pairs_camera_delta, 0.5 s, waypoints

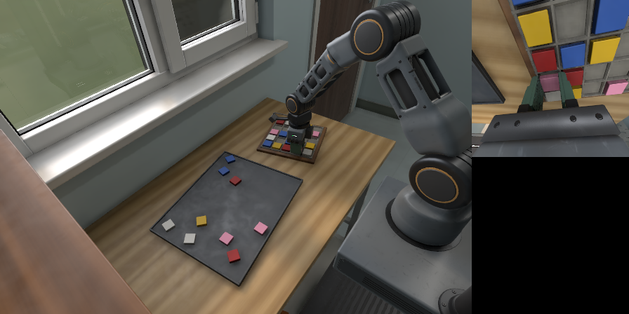R 223 -37 983, 10 74 67, 43 -64 64, 29. Base. Camera 689, -9 -74 -67

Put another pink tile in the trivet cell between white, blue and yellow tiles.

position x=+0 y=-4 z=-3 rotation rx=+0.0 ry=-0.2 rz=+0.1 grip=+15 | base forward=+0 left=+0 turn_left=+0.0
